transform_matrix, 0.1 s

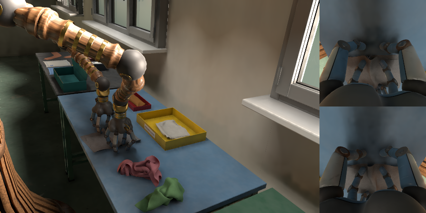R 525 -134 18, 0 0 -100, -75 67 0, 66, tips 0 -40 179, 42 0 179, 1 46 178, -46 0 178. L 507 95 19, 0 -1 -100, 67 75 -1, 67, tips 0 42 179, 42 0 179, 1 -45 178, -45 1 178. Base. Camera 84 -1303 808, 46 79 -40, 88 -47 6
right matrix: -0.667 -0.745 -0.004 0.525 -0.745 0.667 0.003 -0.134 0.000 0.005 -1.000 0.018; gripper: 0.066; thumb: 0.000 -0.040 0.179; index: 0.042 0.000 0.179; middle: 0.001 0.046 0.178; ring: -0.046 0.000 0.178
left matrix: -0.745 0.667 0.001 0.507 0.667 0.745 -0.011 0.095 -0.008 -0.008 -1.000 0.019; gripper: 0.067; thumb: 0.000 0.042 0.179; index: 0.042 0.000 0.179; middle: 0.001 -0.045 0.178; ring: -0.045 0.001 0.178
base: 0.000 0.000 0.000

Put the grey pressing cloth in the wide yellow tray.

right matrix: -0.666 -0.746 -0.004 0.524 -0.746 0.666 -0.001 -0.131 0.003 0.002 -1.000 0.017; gripper: 0.059; thumb: 0.000 -0.035 0.179; index: 0.037 0.000 0.179; middle: 0.000 0.043 0.178; ring: -0.042 0.000 0.178
left matrix: -0.746 0.666 0.000 0.507 0.666 0.746 -0.002 0.093 -0.002 -0.001 -1.000 0.016; gripper: 0.059; thumb: 0.000 0.038 0.179; index: 0.037 0.000 0.179; middle: 0.000 -0.041 0.179; ring: -0.041 0.000 0.179
